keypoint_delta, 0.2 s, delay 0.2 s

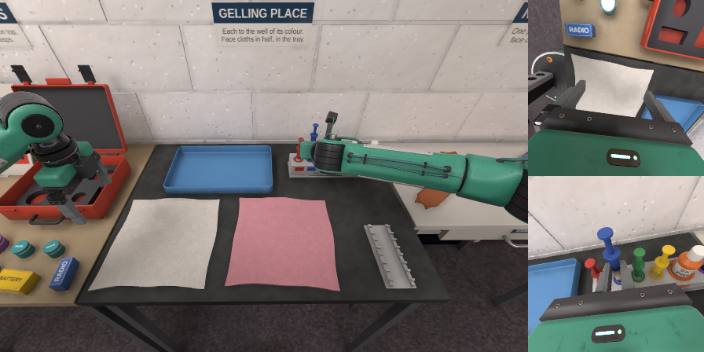R 159 471 623, 0 51 86, 100 -1 1, 16. L -392 420 358, 1 100 0, -1 0 100, 110. Base. Head 0 44. Camera 1386, 0 70 72, 100 0 0

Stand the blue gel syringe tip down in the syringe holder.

R501503504504499499495499499 L500500500 E500500
